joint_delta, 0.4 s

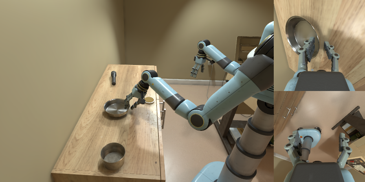R joints 30 0 87 0 -115 0, 516 -241 899, 0 0 -100, 0 -100 0, 104. L joints 22 13 89 -6 -87 -39, 562 401 881, 36 32 -88, -50 -73 -47, 30. Torso joints 504. Camera -70 900 1482, 64 -56 -52, -66 -75 1

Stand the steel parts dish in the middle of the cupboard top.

L497501502503505503470
